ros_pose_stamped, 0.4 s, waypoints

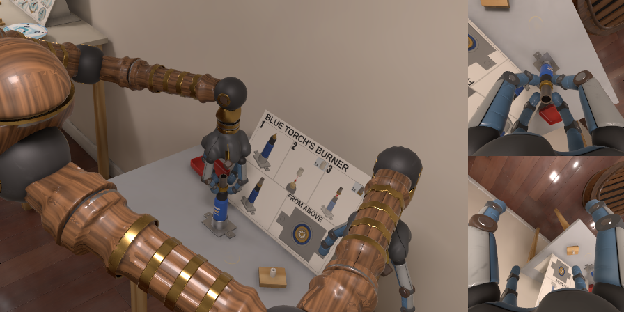R 635 -508 267, 0 0 -100, 0 100 0, 195, tips 0 -110 179, 109 0 179, 0 109 179, -109 0 179. L 681 11 155, 1 0 -100, -99 -16 -1, 39, tips 0 29 179, 29 0 178, 0 -29 179, -30 0 179. Base. Camera -116 -928 1107, 54 62 -57, 78 -61 8
right_pose: {position: {x: 0.6351, y: -0.5079, z: 0.2670}, orientation: {x: 0.000, y: -1.000, z: 0.000, w: 0.001}}
right_gripper: {position: 0.1954}
right_thumb: {thumb_x: 0.0000, thumb_y: -0.1096, thumb_z: 0.1789}
right_index: {index_x: 0.1094, index_y: 0.0000, index_z: 0.1790}
right_middle: {middle_x: 0.0000, middle_y: 0.1094, middle_z: 0.1790}
right_ring: {ring_x: -0.1094, ring_y: 0.0000, ring_z: 0.1790}
left_pose: {position: {x: 0.6808, y: 0.0111, z: 0.1553}, orientation: {x: -0.761, y: 0.649, z: -0.002, w: 0.003}}
left_gripper: {position: 0.0386}
left_thumb: {thumb_x: 0.0000, thumb_y: 0.0292, thumb_z: 0.1788}
left_index: {index_x: 0.0294, index_y: -0.0004, index_z: 0.1785}
left_middle: {middle_x: -0.0003, middle_y: -0.0290, middle_z: 0.1789}
left_ring: {ring_x: -0.0297, ring_y: -0.0002, ring_z: 0.1787}
base: {forward: 0.0000, left: 0.0000, turn_left: 0.000}

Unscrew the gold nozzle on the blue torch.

right_pose: {position: {x: 0.6350, y: -0.5078, z: 0.2667}, orientation: {x: 0.000, y: -1.000, z: 0.001, w: 0.002}}
left_pose: {position: {x: 0.6805, y: 0.0114, z: 0.1582}, orientation: {x: -0.448, y: 0.894, z: 0.000, w: 0.002}}
left_gripper: {position: 0.0392}
left_index: {index_x: 0.0296, index_y: -0.0003, index_z: 0.1783}
left_middle: {middle_x: -0.0003, middle_y: -0.0294, middle_z: 0.1790}
left_ring: {ring_x: -0.0302, ring_y: -0.0003, ring_z: 0.1787}
base: {forward: -0.0002, left: 0.0002, turn_left: 0.000}
